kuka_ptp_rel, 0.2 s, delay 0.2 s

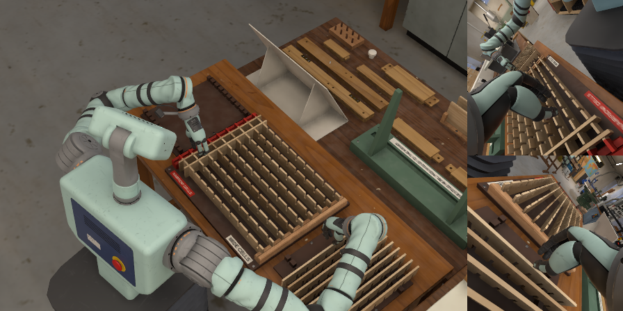R joints 22 68 -4 95 136 -104 -30, 431 -376 75, 0 1 -100, 20 98 1, 12, tips 13 27 104, 18 51 105, 4 51 105. L joints 55 49 -30 119 131 -105 3, 375 98 152, 0 0 -100, 21 98 0, 20, tips 12 -23 105, 17 -56 105, 4 -56 105. Torso joints 250. Base. Camera -418 -753 1585, 46 41 -78, 66 -75 0

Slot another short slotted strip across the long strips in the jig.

R: PTP_REL {A1 -0.10, A2 -0.02, A3 0.04, A4 -0.03, A5 -0.03, A6 0.03, A7 -0.12}
R: GRIP(11.9)
L: PTP_REL {A1 0.01, A2 0.00, A3 -0.01, A4 0.05, A5 -0.02, A6 0.01, A7 0.05}
L: GRIP(20.6)
